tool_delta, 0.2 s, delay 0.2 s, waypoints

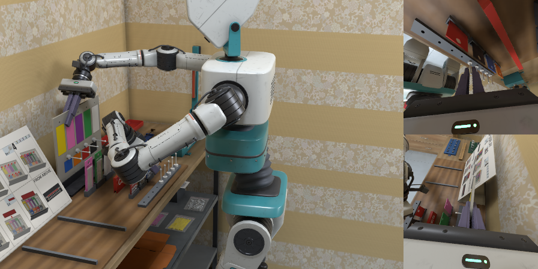R -480 572 1682, -21 71 -67, -96 -1 29, 6. L -170 740 1661, 46 81 36, -61 -1 80, 9. Base. Camera 1623, 0 34 94, 100 -1 0

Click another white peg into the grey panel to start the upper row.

R492500509500500500494 L503499550500499500501 B500500500
